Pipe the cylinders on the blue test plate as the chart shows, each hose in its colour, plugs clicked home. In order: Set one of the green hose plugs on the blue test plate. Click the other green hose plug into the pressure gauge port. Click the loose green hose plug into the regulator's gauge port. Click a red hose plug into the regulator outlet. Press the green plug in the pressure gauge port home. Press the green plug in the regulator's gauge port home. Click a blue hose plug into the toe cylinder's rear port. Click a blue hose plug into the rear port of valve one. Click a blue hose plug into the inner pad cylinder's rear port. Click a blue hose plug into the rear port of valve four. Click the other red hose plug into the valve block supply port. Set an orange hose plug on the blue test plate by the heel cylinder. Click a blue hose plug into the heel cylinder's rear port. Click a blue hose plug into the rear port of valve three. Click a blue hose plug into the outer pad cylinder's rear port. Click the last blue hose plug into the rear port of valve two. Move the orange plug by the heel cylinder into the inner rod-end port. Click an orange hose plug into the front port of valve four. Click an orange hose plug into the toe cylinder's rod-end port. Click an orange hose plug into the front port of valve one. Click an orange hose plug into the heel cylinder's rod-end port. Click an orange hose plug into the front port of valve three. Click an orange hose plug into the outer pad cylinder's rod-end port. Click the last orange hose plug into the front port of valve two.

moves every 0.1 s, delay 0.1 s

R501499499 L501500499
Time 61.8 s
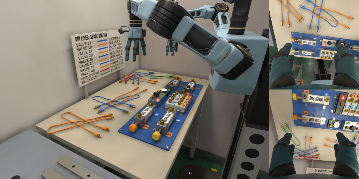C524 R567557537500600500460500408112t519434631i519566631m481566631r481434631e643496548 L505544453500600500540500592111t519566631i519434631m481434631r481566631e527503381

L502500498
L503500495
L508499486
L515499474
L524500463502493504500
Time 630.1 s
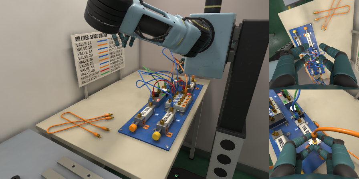C524 R586594548438573472458500591008t519489629i519512630m481504630r481495630e670534509 L492526427500600500431500573025t518521631i519479631m481479631r481521631e489496355

hold
hold
hold
hold
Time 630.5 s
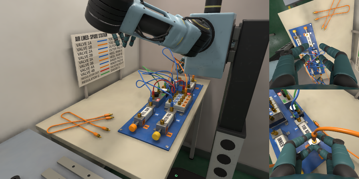C524 R587595548438573472458500591008t519489629i519512630m481504630r481495630e670534509 L493526428500600500431500573025t518521631i519479631m481479631r481521631e489496355

hold
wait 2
R500499500 B499500500
R497499501 B497500500
R494499503 B493500500
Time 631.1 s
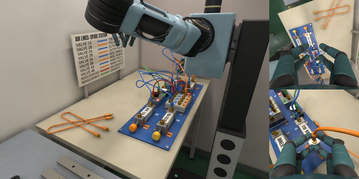C524 R587595548438573472458500591008t519488629i519512630m481504630r481495630e670534509 L493526427500600500431500573025t518521631i519479631m481479631r481521631e489496355

R491499504t500528483i501455460 B490500500
R489499506 B488500500
R487499507 B487500500
R486500508 B486500500
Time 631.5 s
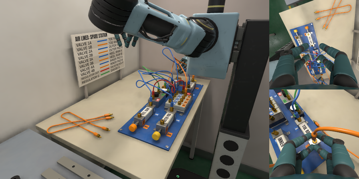C524 R587595548438573471458500591008t519488629i519512630m481504630r481495630e672534510 L496526425500600500431500573025t518521631i519479631m481479631r481521631e492496353

R485500508 B487500500
R487499507 B489500500
R489499505 B491500500
R493499504 B494500500
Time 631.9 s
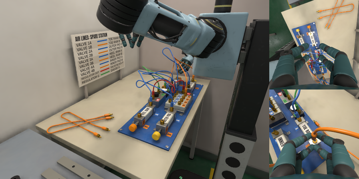C524 R587595548438573471458500591008t519488629i519512630m481504630r481495630e674534513 L501526423500600500431500573025t518521631i519479631m481479631r481521631e497496351

R496499502
hold
hold
Rt500528484i501455460
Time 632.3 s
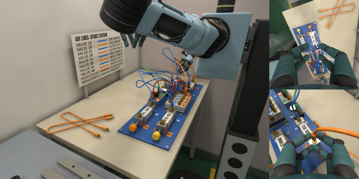C524 R587595548438573472458500591008t519488629i519512630m481504630r481495630e675534514 L502526422500600500431500573025t518521631i519479631m481479631r481521631e498496350

Ri501455460
Ri501455460
Ri501455460
Ri501456459
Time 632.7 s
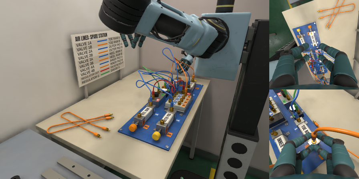C524 R586595548438573472458500591008t519488629i519512630m481504630r481495630e675534514 L502526422500600500431500573025t518521631i519479631m481479631r481521631e498496350

R500500499i501456459
Ri501456459
Ri501456459
Ri501456459
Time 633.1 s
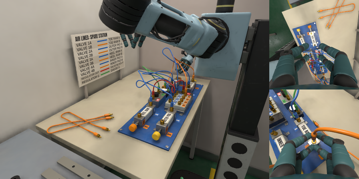C524 R586595548438573472458500591008t519488630i519512630m481504630r481495630e675534514 L502526422500600500431500573025t518521631i519479631m481479631r481521631e498496350

Ri501456459
Ri501456459
Ri501456459
Ri502456459
R500499499i502456459
R498499500i502456459 B498500500
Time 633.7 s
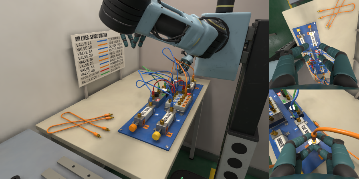C524 R586595548438573472458500591008t519488630i519512630m481504630r481495630e675534514 L502526422500600500431500573025t518521631i519479631m481479631r481521631e498496350

R495499502i502456459 B494500500
R493499504i502456459 B491500500
R491499505i502456459 B489500500
R488499506i502456459 B487500500
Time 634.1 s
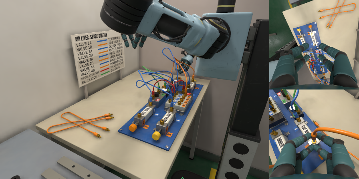C524 R586595548438573471458500591008t519488630i519512630m481504630r481495630e676534514 L503526421500600500431500573025t518521631i519479631m481479631r481521631e500496349

R486499508i502456459 B486500500
R485499508i502456459 B486500500
R486499508i502456459 B488500501
R488499506i502456459 B490500501
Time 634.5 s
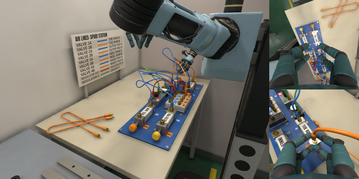C524 R587595548438573471458500591008t519488630i519512630m481504630r481495630e677533516 L509526418500600500431500573025t518521631i519479631m481479631r481521631e505496346

R491499505i502456459 B492500500
R494500503i502456459
Ri502456459
Ri502456459
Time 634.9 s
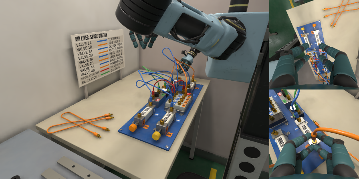C524 R587595548438573471458500591008t519488630i519511630m481504630r481495630e678532518 L512526416500600500431500573025t518521631i519479631m481479631r481521631e508496344

Ri502456459
Ri502456459
Rt499529483i502456459
Ri502456459
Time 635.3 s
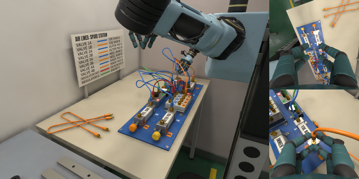C524 R586595549438573471458500591008t519488630i519511630m481504630r481495630e677532519 L511526416500600500431500572025t518521631i519479631m481479631r481521631e508496344

Ri502456459
Ri502456459
R500499499i502456459
Ri502456459
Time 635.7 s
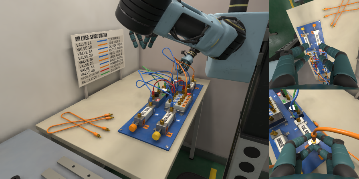C524 R586595549438573472458500591008t518488630i519511630m481504630r481495630e677532518 L512526416500600500431500572025t518521631i519479631m481479631r481521631e508496344

Ri502456459
Ri502456459
Rt501529484i502456459
Ri502456459
Ri502456459
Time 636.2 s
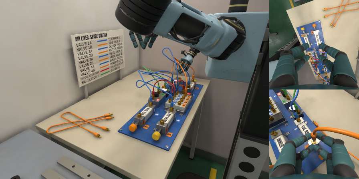C524 R586595548438573472458500591008t518488630i519511630m481504630r481495630e677532518 L512526416500600500431500573025t518521631i519479631m481479631r481521631e508496344

Rt500529483i502456459
R501500499i502456460
R502503499501500502500i502456460
R503506500502500504500i502456460e503509493
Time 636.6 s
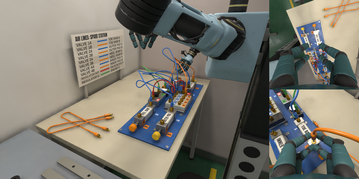C524 R586595548438573472458500591008t518487630i519511630m481504630r481495630e677532518 L511526416500600500431500572025t518521631i519479631m481479631r481521631e508496344

R504510500503500507500i502456460e504523485
R505511500503500508500i502456460e503535478
R504510499503500507500i502456460e500542475
R502508498502500505500i502456460e497538478
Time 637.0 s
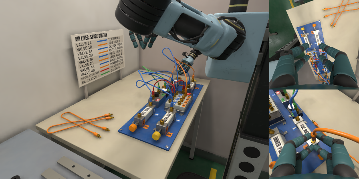C524 R587598549434570473458495591008t518487630i519511630m481504630r481495630e679538515 L511526416500600500431500573025t518521631i519479631m481479631r481521631e508496344

R500506498i502456460e495527485
R499505498i502456460e495517492
R500505498i502456460e496512494
R501505499i502457460e496512494
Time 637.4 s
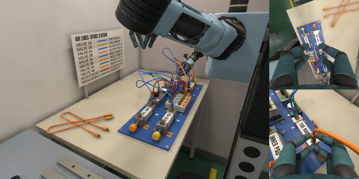C524 R587600549431568474458492591008t518487630i519511630m481504630r481495630e677548509 L512526416500600500431500573025t518521631i519479631m481479631r481521631e508495344

R501505499i502457460e495513494
R501504499i502456460e495512494
Ri502457460
Ri502457460
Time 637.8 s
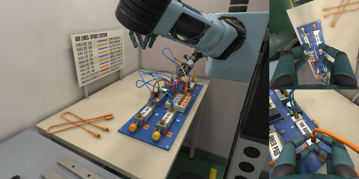C524 R587602548431567474459492591007t518487630i519511630m481504630r481495630e676552507 L512526416500600500431500573025t518521631i519479631m481479631r481521631e508495344

R500502500i502457460
Ri502457460
Ri502457460
Ri502457460
R500503500i502457460
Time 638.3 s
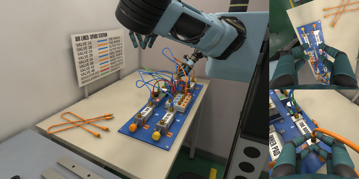C524 R587602548431567474459492591007t519487630i519511629m481504630r481495630e675553506 L512526416500600500431500573025t518521631i519479631m481479631r481521631e508495344

R499505500i502457460e497508497
R500507500i502457460e493515493
R500508500i502457460e490521489
R501508500i502457460e486526485
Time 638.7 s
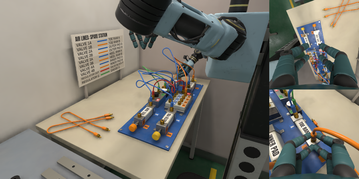C524 R587603548431567474458492591007t519487630i519511629m481504630r481495630e675555505 L512526416500600500431500573025t518521631i519479631m481479631r481521631e508496344

R500510500i502457460e482530483
R500510499i502457460e482526485
R499511499t500532479i500458465e485520488
hold
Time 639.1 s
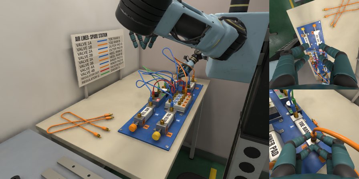C524 R587603548430567474459491591007t519487630i519511629m481504630r481495630e670564501 L512526415500600500431500573025t518521631i519479631m481479631r481521631e508496344

hold
R500505500
R501500500t499530481e504495502
Re505495503
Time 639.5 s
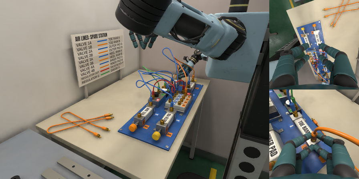C524 R587604549430567474459492591007t520489629i519512630m481504630r481495630e667567499 L512526416500600500431500573025t518521631i519479631m481479631r481521631e508496344

hold
hold
hold
hold
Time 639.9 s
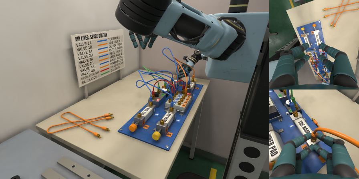C524 R587604549431567474459492591007t519488629i519512630m481504630r481495630e669565500 L511526416500600500431500572025t518521631i519479631m481479631r481521631e508496344

hold
R500500499t500516492i500474486m500476484r500524484e502496501
Rt501500500i500499500m500500501r500500499e504494503
Rt500498500i500502500m500502500r500498500
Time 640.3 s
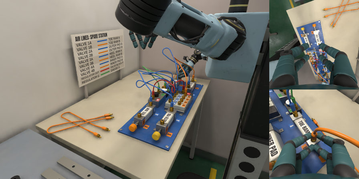C524 R587604549431567474459492591008t519488629i519512630m481505630r481495630e669565500 L511526416500600500431500573025t518521631i519479631m481479631r481521631e508496344

Rt500496500i500504500m500504500r500496500
R502499499t499492500i500508499m500513499r500488500e504495502
R505496501t499490501i500509500m500513500r500488500e507491504
R513485505t499494501i500505500m500511500r500486500e514481507
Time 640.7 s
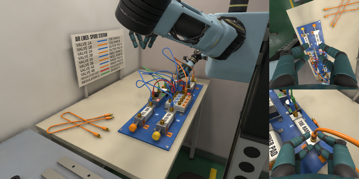C524 R587604549431568474459492591020t519482630i519518630m481512630r481488630e670564501 L511526416500600500431500572025t518521631i519479631m481479631r481521631e508496344

R520473509501502500500t500499501i500501501m500506501r500493501e521472508
R524459512501509496500r500497501e530460505
R523450512502519492500e535450500
R517449508502529487500m500501500e536440497
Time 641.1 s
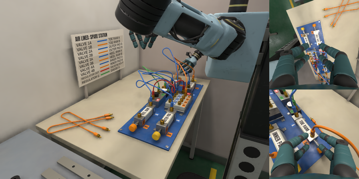C524 R594595552431569479464492593026t519479631i519521631m481520631r481478631e676556502 L512526416500600500431500573025t518521631i519479631m481479631r481521631e508496344

R510454504501537484500m500501500e530443495
R504459501500542482500e519453499
R500463501498545481500e508466508
R497467503496546481500e497474523
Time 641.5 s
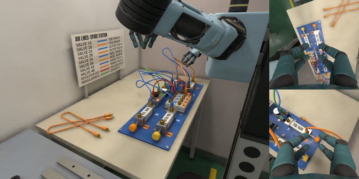C524 R598581555443582506503495600026t519479631i519521631m481521631r481479631e686538501 L512526416500600500431500572025t518521631i519479631m481479631r481521631e508495344

R494470506493547482500e486478538
R490474510491547483500e474478551
R486478513489548484500e463478558
R482482515486548485500
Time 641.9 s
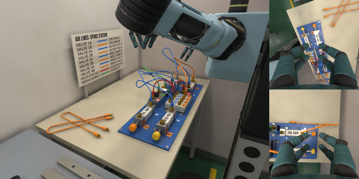C524 R596571557470593522552497585026t519479631i519521631m481521631r481479631e683530512 L512526416500600500431500573025t518521631i519479631m481479631r481521631e508496344

R479486518485548487500
R477490519483547489500
R475493520482547491500
R473496522481547494500
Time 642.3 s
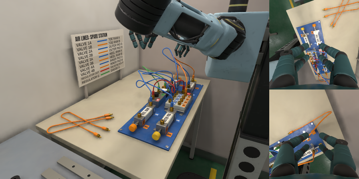C524 R590568564494599513589499546026t519479631i519521631m481521631r481479631e667521530 L511526416500600500431500573025t518521631i519479631m481479631r481521631e508495344

R472499524481546497500
R473501524483543499500
R475503524485538501500
R480502519489529502500
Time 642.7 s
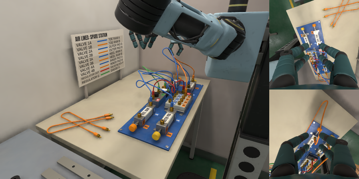C524 R581568571500600492600499497026t519479631i519521631m481521631r481479631e650515540 L511526416500600500431500573025t518521631i519479631m481479631r481521631e508495344

R486502514493520502500
R492501508496511502500
hold
R500499501500502501500
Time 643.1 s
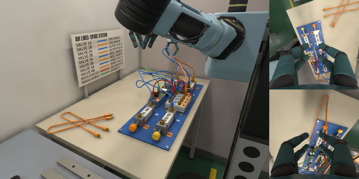C524 R576568576496598483597499474026t519479631i519521631m481521631r481479631e642514542 L511526416500600500431500573025t518521631i519479631m481479631r481521631e508495344

R501499499
hold
hold
hold
R502499499 B500500501
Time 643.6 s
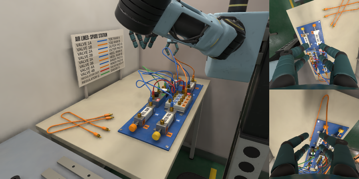C524 R575568576495598483596500473026t519479631i519521631m481521631r481479631e642514542 L511526416500600500431500572025t518521631i519479631m481479631r481521631e508495344

R503499499500501500500 B499499503
R504499500 B498498505
R506499500500502500500 B498498506
R507499501 B497498507
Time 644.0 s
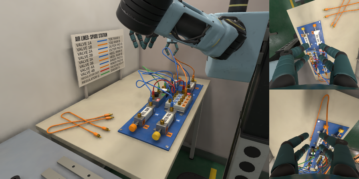C524 R575568576495598483596500474026t519479631i519521631m481521631r481479631e642514542 L512526415500600500430500572025t518521631i519479631m481479631r481521631e509495343

R508499501500502500500 B497498509
R509499501500502500500 B496497511
R510499501500503500500 B496496512
R512499501501504500500 B495496513
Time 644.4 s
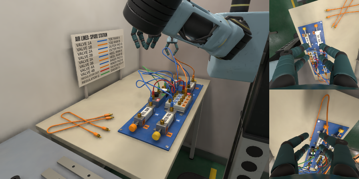C524 R575568576496598483597500474026t519479631i519521631m481521631r481479631e642514543 L514526413500600500428500570025t518521631i519479631m481479631r481521631e513495341

R514499502501504500500 B495496514
R514499502500504500500 B494495515
R515499502500504500500 B494495517
R516500503500504500500 B494495518
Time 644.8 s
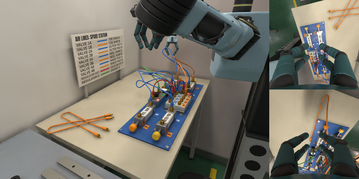C524 R575568576495598483596500474026t519479631i519521631m481521631r481479631e643515544 L517526409500600500425500567025t518521631i519479631m481479631r481521631e519495337

R517500503500505500500 B494494519
R517499503500505500500 B493494520
R519499504500506500500 B492494521
R520499503500506500500 B492493522
